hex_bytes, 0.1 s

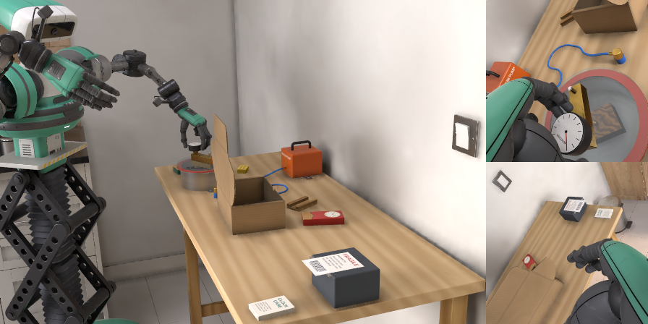R -351 203 1376, 57 45 69, 60 35 -72, 96, tips 15 -12 123, 21 106 124, 4 106 125, -13 107 122, -28 104 102. L -195 521 1961, -1 100 0, -89 -1 45, 59, tips 15 -10 124, 24 -83 125, 6 -84 125, -10 -40 66, -21 -39 60. Base. Camera 659, -1 29 96, 100 4 0

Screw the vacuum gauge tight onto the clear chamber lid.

8008008008008008000008008008008008008008008008008008008008008008008008067FC7F980A583624800800800800800800800800800800800800800800800800800800
